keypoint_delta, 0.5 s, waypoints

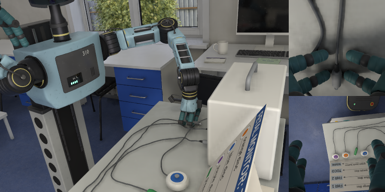R -341 106 549, 0 100 0, 56 0 83, 112, tips 19 -66 131, 19 66 131, -19 66 131, -19 -66 131. L 133 586 939, -2 100 1, 46 0 89, 23, tips 19 20 109, 19 -19 109, -19 -18 108, -19 19 108. Base. Camera 1379, -4 42 91, 99 10 0

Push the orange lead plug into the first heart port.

R500500500 L500502500492499486508499516t500491500i500509500m500503501r500497501 B500500500
